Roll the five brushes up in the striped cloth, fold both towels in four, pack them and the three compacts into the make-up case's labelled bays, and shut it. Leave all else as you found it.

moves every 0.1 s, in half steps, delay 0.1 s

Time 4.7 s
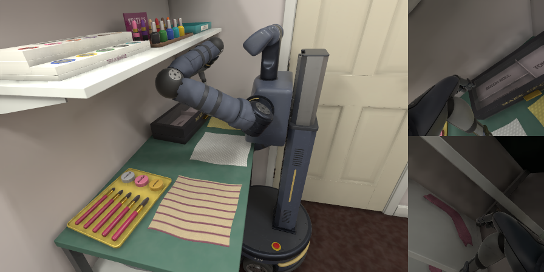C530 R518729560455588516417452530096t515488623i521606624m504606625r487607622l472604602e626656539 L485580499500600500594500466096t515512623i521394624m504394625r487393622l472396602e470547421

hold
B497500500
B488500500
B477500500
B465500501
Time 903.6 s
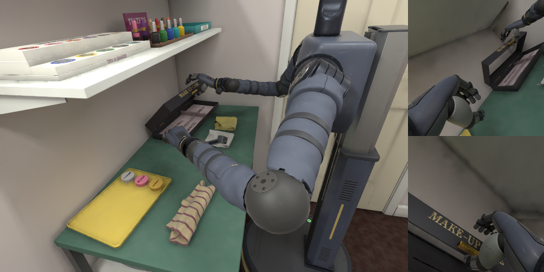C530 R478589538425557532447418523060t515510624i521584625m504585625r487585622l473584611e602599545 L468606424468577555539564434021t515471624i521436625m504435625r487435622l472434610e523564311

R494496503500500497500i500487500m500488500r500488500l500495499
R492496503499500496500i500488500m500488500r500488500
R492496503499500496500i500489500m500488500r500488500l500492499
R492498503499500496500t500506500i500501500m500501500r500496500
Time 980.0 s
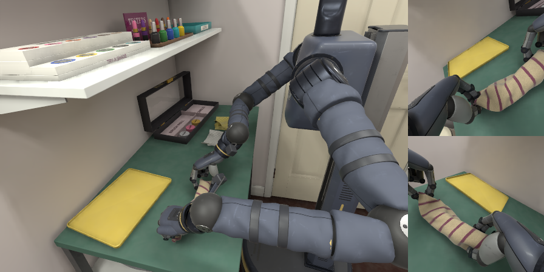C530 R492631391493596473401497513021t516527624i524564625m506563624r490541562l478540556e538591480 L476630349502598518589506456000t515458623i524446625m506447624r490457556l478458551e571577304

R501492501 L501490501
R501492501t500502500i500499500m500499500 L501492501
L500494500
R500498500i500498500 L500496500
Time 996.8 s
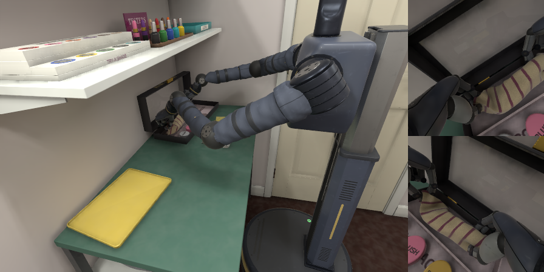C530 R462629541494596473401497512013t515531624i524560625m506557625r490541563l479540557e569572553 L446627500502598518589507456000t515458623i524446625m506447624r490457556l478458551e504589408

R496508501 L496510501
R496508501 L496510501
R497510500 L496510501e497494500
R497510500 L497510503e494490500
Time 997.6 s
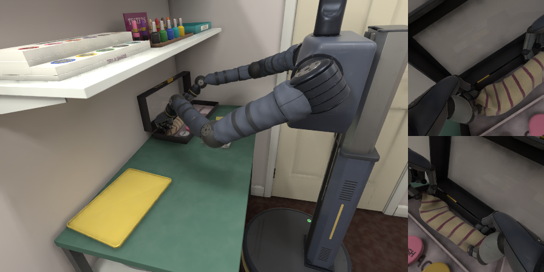C530 R461631541494596473401497512013t515530624i524560625m506557625r490541563l479540557e567573552 L445629500502598519589507456000t515458623i524446625m506447624r490457556l478458551e504589409

hold
hold
hold
hold
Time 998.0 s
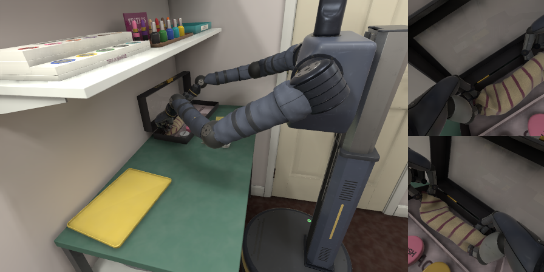C530 R461631541494596473401497512013t515530624i524560625m506557625r490541563l479540557e567573552 L445629500502598519589507456000t515458623i524446625m506447624r490457556l478458551e504589409

hold
hold
hold
hold
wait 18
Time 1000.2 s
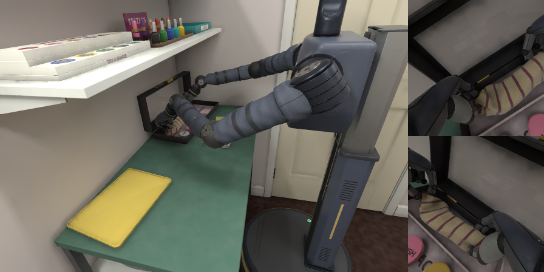C530 R461630541493596473401497512013t515530624i524560625m506557625r490541563l479540557e567573552 L445629500502598519589507456000t515458623i524446625m506447624r490457556l478458551e504589409

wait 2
R500502500 L500502500
R500504500 L500506500e494494497
R500504500499502501500 L499510501e492490497
R499506501 L497510500e493492499
R499506501500500500500 Le496496499
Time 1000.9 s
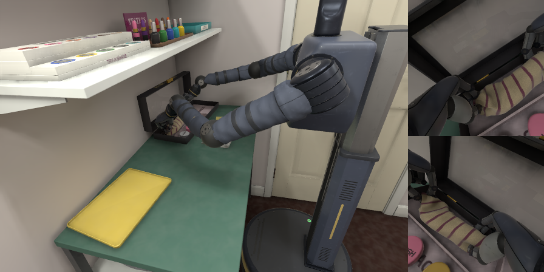C530 R461631541493596473401496513013t515530624i524560625m506557625r490541563l479540557e567573552 L445631500502598519589507456000t515458623i524446625m506447624r490457556l478458551e503588408

hold
hold
hold
R501504499t500501500i499500500m500501500 Lt501490496i498506498m500505498
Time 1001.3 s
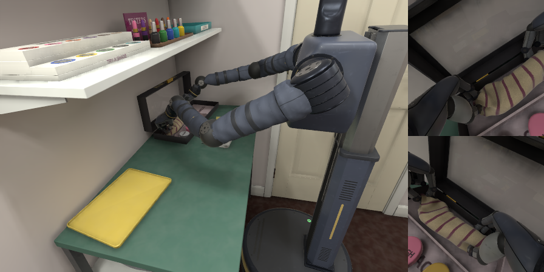C530 R461631541493596473401496513014t515529624i524560625m506557625r490541563l479540557e567573551 L445631500502598519589507456000t515458623i524446625m506447624r490457556l478458551e502587408

R501506499t500495500i500507501m500509501r500500501l500500501 L500502500t501501500i500496500m500495500r500501502l501501502
Rt500486501i500517501m500520501r500500502l500500502 L500504500t500517502i500483501m500482501r500501505l501501503
R500504500t499483500i500520500m500523500 Lt500525502i500482501m500476501r500502509l501502505
R500502500i500516500r500500502 L500502500i500481501r500502507
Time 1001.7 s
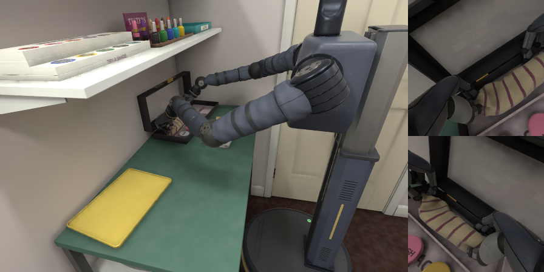C530 R461632541493596473401496513026t515525624i524567626m506566626r490541564l479540558e567574551 L444632500502598519589507456004t516461623i524442625m506442624r490458558l479459553e502587408

R500502500i500508499 L500502500i500489500
R499502501m500509501 Lr500500502l500500502
R496502501m500509501 Lr500500501l500500502
R496504501m500510501 Lr500500501
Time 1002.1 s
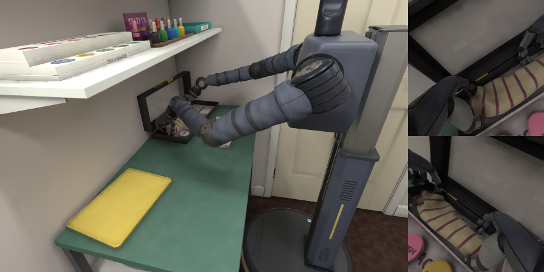C530 R462632541493596473401496513053t514512624i524582625m506577625r490541566l479539559e568574551 L445632500502598519589507456045t515483625i524423626m506423625r490460565l479460557e503588408

Ll500500502
Rm500511500
Rm500511500 L497502500
Rm500512500
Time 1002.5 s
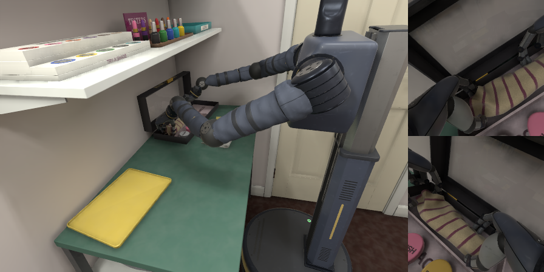C530 R462633541492596473401496513054t514511624i524582625m507578625r490541566l479539559e568574551 L445632500501598519589507456046t515484625i524422626m506423625r490460566l478461559e503588408

Rm499513501
Rm499513501
Rt501500500m499514501
hold
Rm499514500
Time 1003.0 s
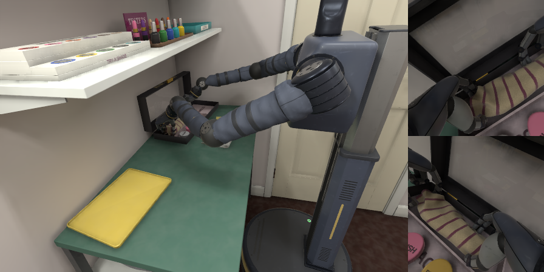C530 R462633541492596473401495513054t515512624i524582625m506580625r490541566l479539559e568574551 L445632500501598519589507456046t515484625i524422626m506423625r490460566l478460559e503588408

Rm499515500
Rt501499500
Rm499516500
hold
Rm499516500 L496504501
Rt501498501 L493506501
Rm499517500
hold
Rt501497500
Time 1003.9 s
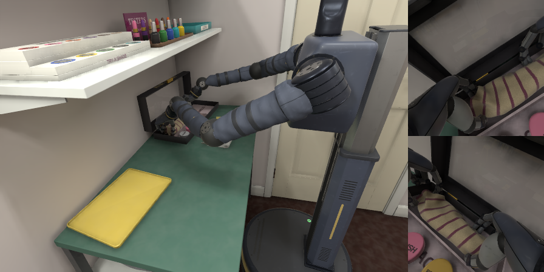C530 R462633541492596473401496513054t515513625i524582625m506581626r490541566l479539559e568574552 L444632500501598519589507456046t515484625i524422626m506423625r490460566l478460559e503587409

Rm499517499
hold
Rt501500500i500497500m500507500
R494500500t500502500i500499500m500501500r500500499 L499500501
R499498499m500499500l500500499 L500498500
R501494499i499500500m500499500r500500498l500500498 L500496500
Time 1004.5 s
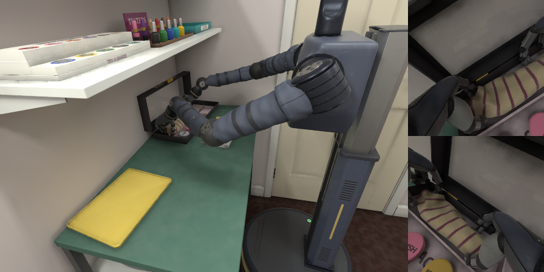C530 R462633541492596473401495513053t515513625i524581625m506580625r490541566l479539559e568574552 L444632500501598519589507456046t515484625i524422626m506423625r490460566l478460559e503587409

R501490499t500502499i500499500m500499500 L500492500
R501482499 L500484497
R501476499t500502500i500498500m500499500r500500499 L501478499
R503470500m500499500 L503470497
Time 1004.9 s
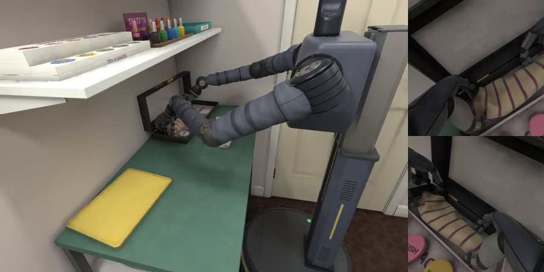C530 R462631540493596473401496513049t515515624i524580625m506579625r490540564l478540558e569573552 L444630500502598519589507456046t515484625i524422626m506423625r490460566l478460559e502587408

R503466500t500499500i500499500m500501500r500500502l500500502 L504464499
R507462501 L507462496
R507474499 L507474496
Rt500499500r500500501l501500501
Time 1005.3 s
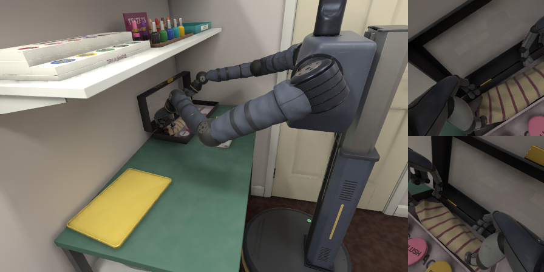C530 R463624541493596473401496513049t515515624i524579625m506579625r490540565l478539559e570571554 L445623500502598519589507456046t515484625i524422626m506423625r490460566l478460559e501586407

hold
R500500500t500502500i500499500m500498500 L500500500t500498500i500502500m500502500
R504494499503502500500t500505500i500495500m500495500 L500494497500504503500t500495500i500506500m500505500
R510488496508502503500 L501486493500512506500t500495500
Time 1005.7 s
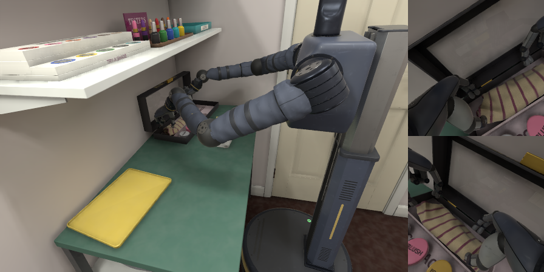C530 R464623540493596473401496513050t515515624i524579625m506579625r490540566l479539560e571570555 L446622499502598519589507456046t515483625i524423626m506423625r490460566l478460559e501586406

R516480493513504504500t500504500i500495500m500495500 L501480484499520507500t500495500i500506500m500505500
R521474490516506504500t500501500i500499500m500499500 L503474480499526510500t500499500i500501500m500501500
R524476490518506504500t500501500m500499500r500500499l500500499 L500474477500528511500t500495499i500503499m500502499
R525482491518506501500t500502500i500499500m500499500r500500501l500499500 L500480477501528513500t500499500i500501500m501500500
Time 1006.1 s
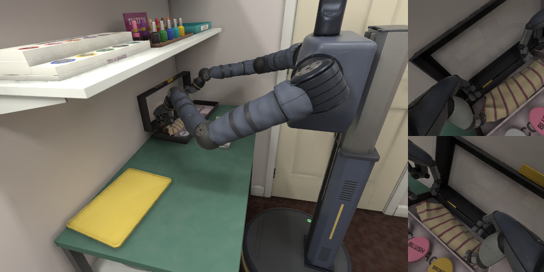C530 R467618539489598483402492516039t515519624i524574625m506574625r490540566l479539560e576567558 L446617496498598518581512442035t515478625i524429626m506428625r490460566l478460559e498586399

R525488491516506501500t500501500r500500499l500500499 L500486475503528511500t500493498i500504499m500503499r500500499l501500499
R524494493514504503500i500499500r500500501l500500501 L500494475504530510500t501489498i499506499m500506499r500500497l501500497
R525500491513504501500t500502500m500499500r500500499l500500499 L498498473507530510500t499500500i500501500m499500500r500500501l500501500
R525502491513504501500t499500500r500500501l501500500 L497500472507528510500t499504501i500498501m500499501r500500501
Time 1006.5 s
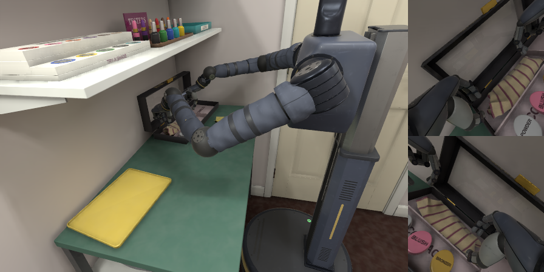C530 R472616538487599494402488519037t515520624i524573625m506573625r490540566l479539559e579567559 L445615492494598520567519429025t516472623i523433625m506431624r490460565l479460558e497586392

R525500491513504501500t500502500i500499500m500499500r500500499 L496500470507528510500m500498501l500500502
R525500491511502500500t500500501r500500501 L496500470507528510500
R527502493511502500500t501500500 L497500469510528510500
R527502493511502500500t500499500m500501500 L496500467511530508500
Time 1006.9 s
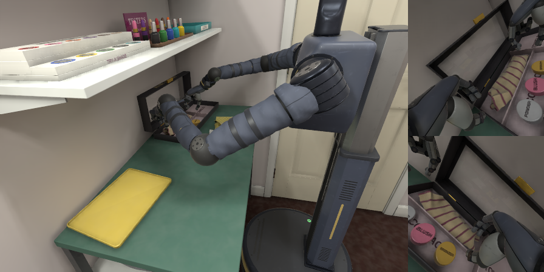C530 R477616537486599503403486520035t515522624i524572625m506572625r490540566l479539559e583567560 L445615486491596527549528417030t515476624i523431626m506431625r490460566l479461559e496587382

R527502490510504501500e513496504 L494500466511530508500
R525502491510504501500 L493500468511528508500
R527502493508502500500 L491502466513528507500
R528502494507502499500t500501500 L493502465513528507500
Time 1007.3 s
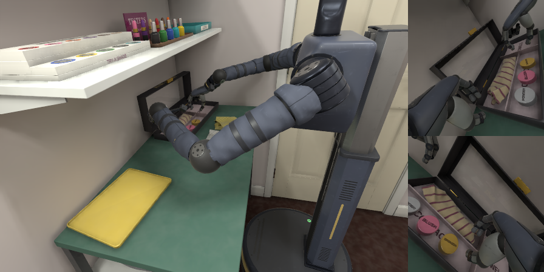C530 R483617536485598511404483521037t515521624i524572625m506573625r490540566l479539559e586567561 L443614479492593537529537412030t515476624i523431626m506431625r490460566l479461560e496587374

R527502493507500499500 L494500466514526506500
R523504494506500500500 L493500470513524504500
R518502496 L493502476510520504500
R514502497501500499500 L496500484508514503500
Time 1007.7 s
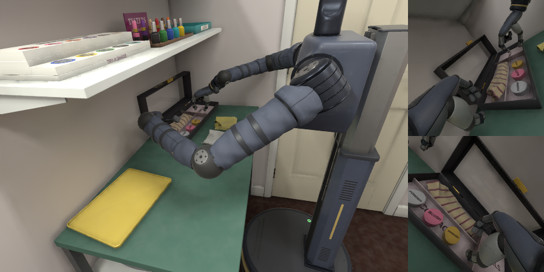C530 R489617534486598517404482521036t515521624i524572625m506573625r490540566l479539559e590567562 L442615472497588547508548412030t515476624i523431626m506431625r490460566l479461560e498589372

R507502499 L499500490504508501500
hold
hold
hold
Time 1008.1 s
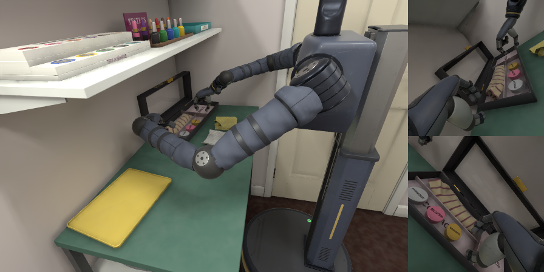C530 R490617534486598517404483521036t515522624i524572625m506573625r490540566l479539559e590567562 L441615470498587550504550413030t515476624i523431626m506431625r490460566l479461560e498590372

hold
L500498500
L503496500
hold
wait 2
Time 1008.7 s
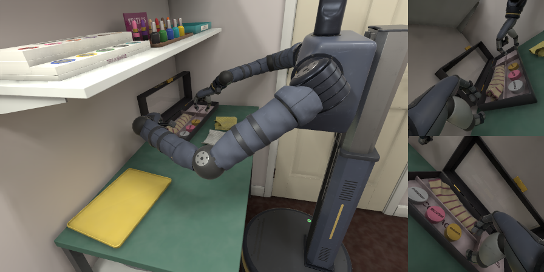C530 R490617534486598517404483521036t515522624i524572625m506573625r490540566l479539559e590567562 L442614470498587550504550413030t515476624i523431626m506431625r490460566l479461560e498590372

B496500500
B483500500
B467500500
B456500500
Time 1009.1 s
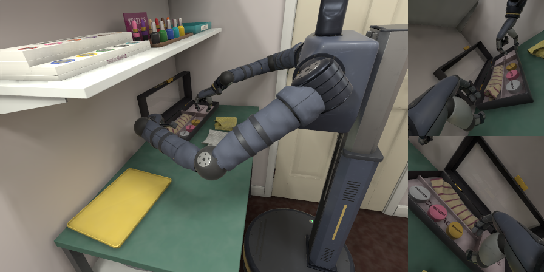C530 R493619533487598517404484521036t515522624i524572625m506573625r490540566l479539559e593567561 L445615469499587550504550413030t515476624i523431626m506431625r490460566l479461560e501590371

B452500500
R508494497 B455500499
B467500499
B485500500
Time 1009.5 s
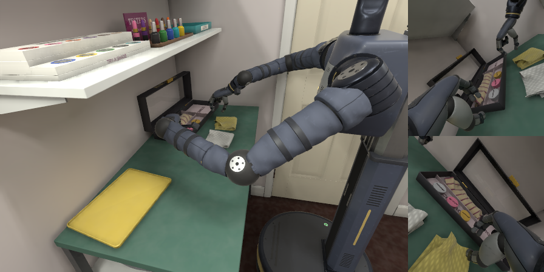C530 R515617525486597517404482521036t515522624i524572625m506573625r490540566l479539559e614567553 L466613461498587550503550414030t515476624i523431626m506431625r490460566l479461560e521590363

hold
hold
hold
hold
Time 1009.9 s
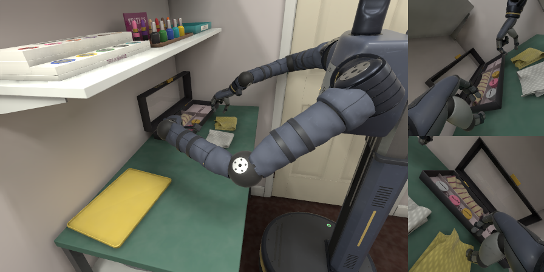C530 R514618525487598517404483521036t515522624i524572625m506573625r490540566l479539559e614567553 L465615462498587550504550413030t515476624i523431626m506431625r490460566l479461560e522590363

R513498496
R520504494503500500500
R530508493506500497500
R540508491506500497500
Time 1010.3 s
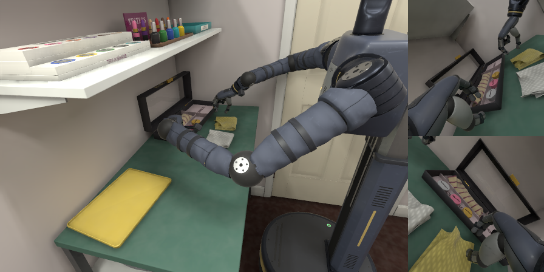C530 R518618524487597519404483521036t515522624i524572625m506573625r490540566l479539559e616567554 L466614462498587550504550413030t515476624i523431626m506431625r490460566l479461560e522590363

R542508488506500497500
R544512490504502496500
R540514491503502497500
R537514491503500497500
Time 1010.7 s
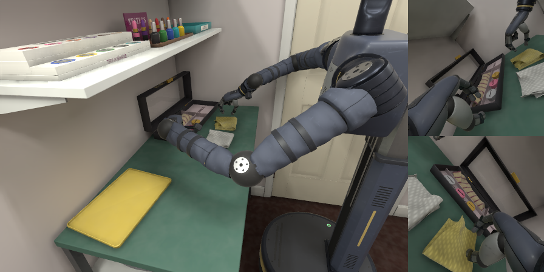C530 R526620522489597522403484521036t515522624i524572625m506573625r490540566l479539559e620567554 L466614462498587550503550413030t515476624i523431626m506431625r490460566l479461560e522590363

R535516493
R530516493500500497500
R523512494
R514508497501500499500
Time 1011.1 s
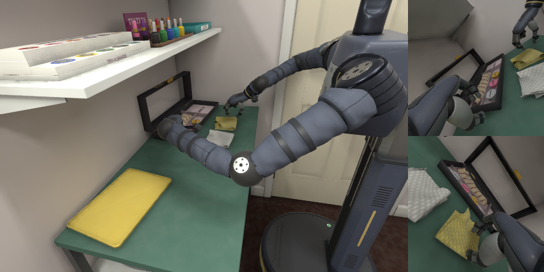C530 R533623521490597523403486521036t515522624i524572625m506573625r490540566l479539559e625567554 L466614462498587550503550413030t515476624i523431626m506431625r490460566l479461560e522590363

R508506500
R503502500
hold
hold
R497506497
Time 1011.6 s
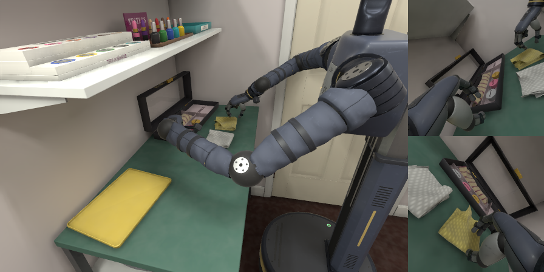C530 R534624521491597523403486520036t515522624i524572625m506573625r490540566l479539559e626567554 L466614462498587550503550413030t515476624i523431626m506431625r490460566l479461560e522590363

R497512494497500500500
R497520492496500501500
R496522493496500504500
R497526494497498503500
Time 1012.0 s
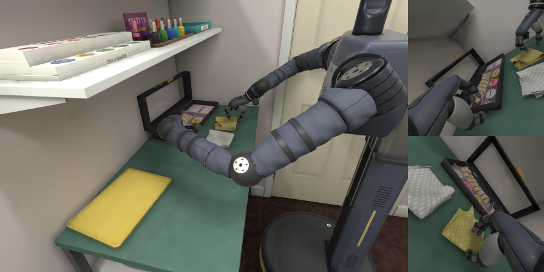C530 R534627519490597522403485521036t515522624i524572625m506573625r490540566l479539559e625568554 L466614462498587550504550413030t515476624i523431626m506431625r490460566l479461560e522590363

R500526497
R500524497e496504499
R500522500
R499516501
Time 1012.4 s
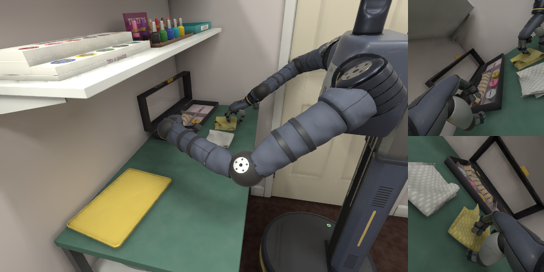C530 R533633519489597521403485520036t515522624i524572625m506573625r490540566l479539559e624570553 L466614462498587550503550413030t515476624i523431626m506431625r490460566l479461560e522590363

R500510500
R500504500
hold
hold
hold
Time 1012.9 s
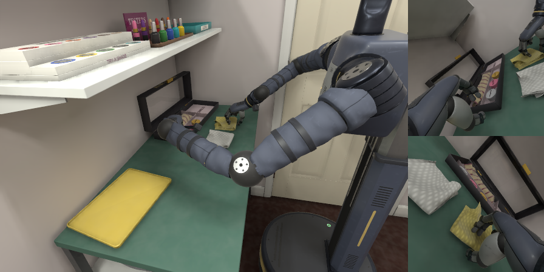C530 R533634519489597521403485520036t515521624i524572625m506573625r490540566l479539559e624571553 L466614461498587550503550413030t515476624i523431626m506431625r490460566l479461560e522590363

Rt500499500
R500502500 L500500500
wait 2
R499500501497502500500t500505500i500496500m500495500
R497500503496502499500
R496500504497500500500i500496500m500495500
R497498503499498501500t500504500i500496500m500495500
R500498500499500504500t500504500i500496500m500495500
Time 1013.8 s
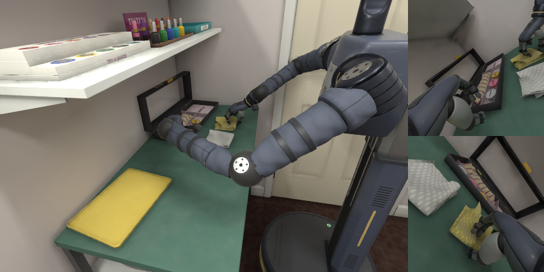C530 R533635519489598519403486521027t515526624i524568625m506568625r490540566l479539559e625571553 L466614462498587550504550413030t515476624i523431626m506431625r490460566l479461560e522590363

R500500500499500504500t500504500i500496500m500495500
R500500500499500504500t500504500i500496500m500495500
R499500501499500504500t500504500i500496500m500495500
R497500500499498504500t500504500i500496500m500495500
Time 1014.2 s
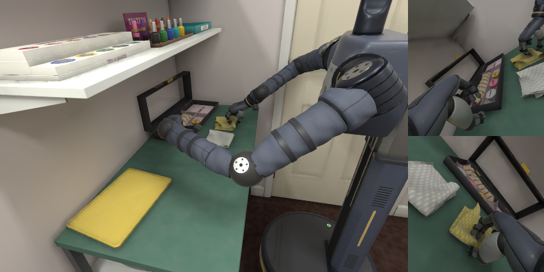C530 R533634520487598518404483521018t515530624i524564625m506562625r490540566l479539559e626571553 L466614462498587550503550413030t515476624i523431626m506431625r490460566l479461560e522590363

R497500500500498506500t500504500i500496500m500495500
Rt500505500i500495500m500495500
R500502500500500503500t500505500i500495500m500495500
R497502503499500504500t500505500i500495500m500495500
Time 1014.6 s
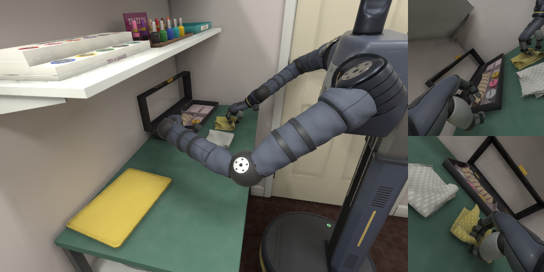C530 R532634519484597517404480520009t515534625i524559625m506556626r490540566l479539559e626571553 L466614462498587550503550413030t515476624i523431626m506431625r490460566l479461560e522590363

R497500503499500504500t500505500i500495500m500495500
Rt500506500i500495500m500494500
R499500499t500508499i500494499m500493499
Rt500504499i499493499
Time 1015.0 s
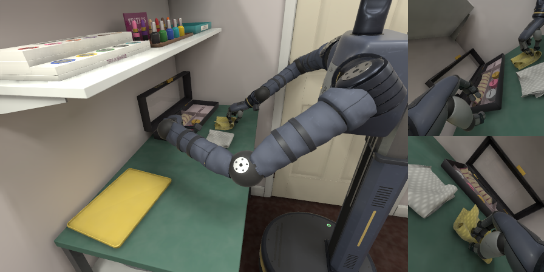C530 R532634520481597517405478520002t515536626i524555626m506552627r490540566l479539559e627571553 L466614462498587550503550413030t515476624i523431626m506431625r490460566l479461560e522590363

Rt501507498i499496499m499496498
Rt502518494i497492497m499492495r500500498l500500499
Rt503528490i496488495m498488493r500500497l500500497
Rt504531488i496487494m498486492
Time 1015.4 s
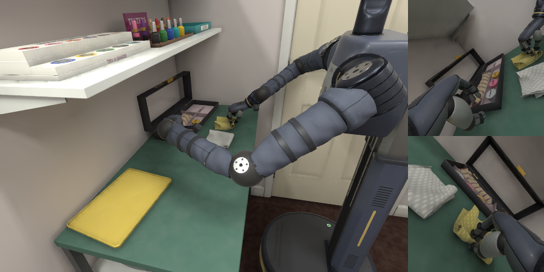C530 R531634520481597517405478520001t514535626i525553626m507551627r490540566l479539559e627571553 L466614461498587550503550413030t515476624i523431626m506431625r490460566l479461560e522590363

Rr500500497
Rt505531488i496487495m500485492r500500497l501501498
Rt504532486i496487494m497484491l501501498
Ri496486494r500500497l501501498
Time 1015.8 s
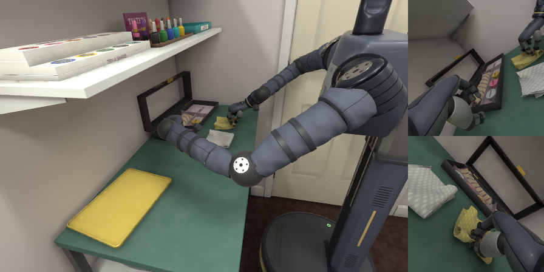C530 R531634520481597517405478520000t515537626i524552626m508551627r490540562l479539556e627571553 L466614462498587550503550413030t515476624i523431626m506431625r490460566l479461560e522590363

Rr500500497l500500498
Rl500500498
R499498501r500501497l500500498
R499492501500500503500l500501498
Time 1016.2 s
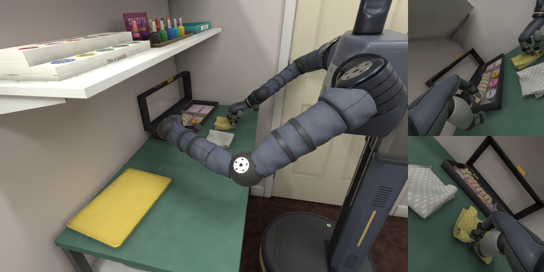C530 R531634520481597517405478520000t514537626i524551626m508551627r490540559l479540553e627571553 L466614462498587550503550413030t515476624i523431626m506431625r490460566l479461560e522590363

R497484500501500504500
R494478500501498507500t504532486r499501499
R493472501501498507500l500501499
R492470503501500507500r500501499
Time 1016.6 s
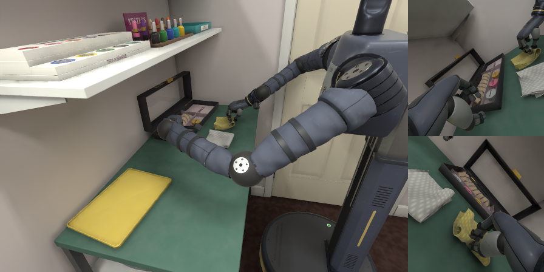C530 R530631520478596517405474519000t515537626i524551626m508551627r490541557l479541552e628570553 L466614462498587550504550413030t515476624i523431626m506431625r490460566l479461560e522590363

R489470503503500508500r500502499
R486474503501498510500
R484474504501498510500
R483478506503500508500
